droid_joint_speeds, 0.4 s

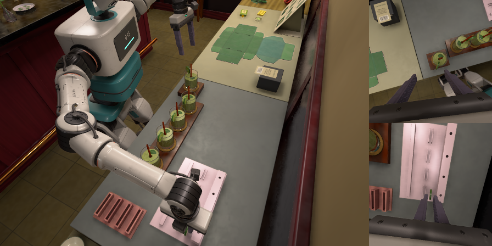R joints 102 57 -119 48 -72 80 -89, 517 -575 72, 0 0 -100, 97 -24 0, 18. L joints 119 56 -92 130 108 -90 54, 354 186 223, 16 -6 -98, -35 -94 0, 92. Torso joints 322. Camera 563 -727 760, -16 62 -77, 97 22 -3

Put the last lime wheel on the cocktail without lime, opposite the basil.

[-0.06, -0.04, -0.12, -0.01, 0.11, -0.14, -0.10, 0.86, 0.00, 0.00, 0.00, 0.00, 0.00, 0.00, 0.00, 0.28, -0.001]
